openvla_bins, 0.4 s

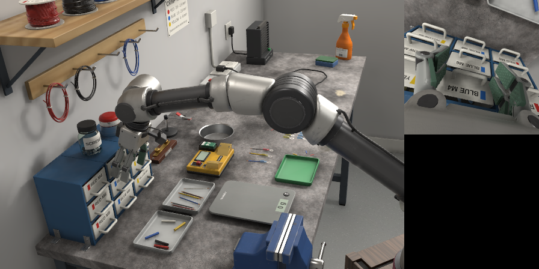R -207 91 1331, -23 79 56, -37 46 -81, 82. Camera 1737, -8 -88 -47

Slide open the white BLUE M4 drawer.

128 128 127 128 128 127 118
